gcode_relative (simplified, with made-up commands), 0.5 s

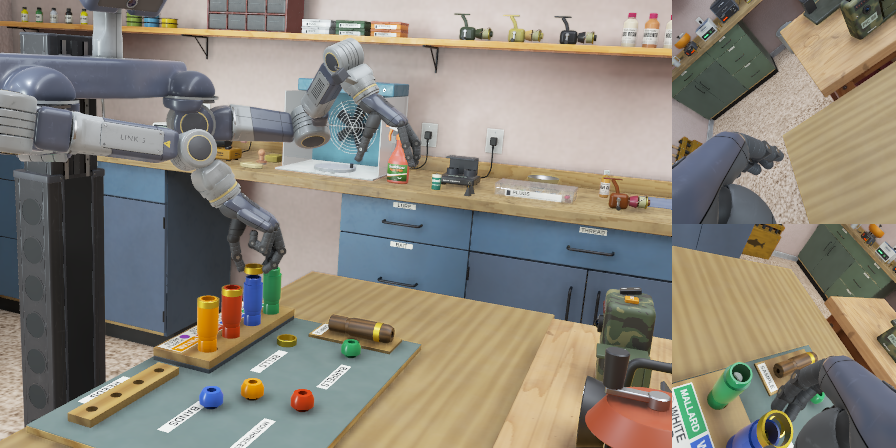R 480 -87 146, -2 2 -100, 77 64 0, 29, tips 15 24 124, 24 67 125, 7 67 125, -10 42 56, -22 42 51. L 560 275 315, -1 0 -100, -99 -17 1, 96, tips 15 12 123, 21 -106 124, 4 -106 125, -13 -107 122, -28 -104 102. Base. Camera 1200 -1142 511, -46 86 -22, 88 48 6

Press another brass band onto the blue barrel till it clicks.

T1 G91 G1 X0.9 Y-0.7 Z-1.8 A0.0 B0.0 C0.0 S13.6
